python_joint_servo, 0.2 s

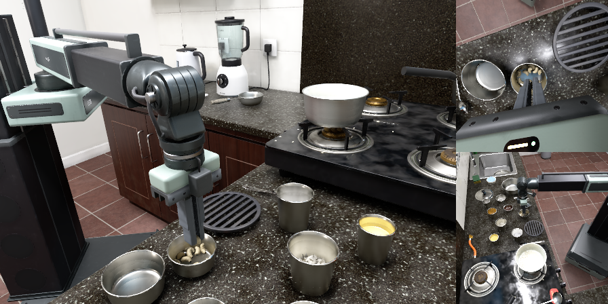R joints 57 273 0 -90 -7, 489 -661 64, 1 0 -100, 76 65 0, 7. Torso joints 660. Camera 527 -1128 429, 6 91 -41, 100 -9 -5
arm.servo_j([0.987, 0.273, 0.005, -1.568, -0.126])
arm.gripper.move(0.007)
torso.move(0.660)

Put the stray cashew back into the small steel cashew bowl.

arm.gripper.move(0.008)
torso.move(0.659)
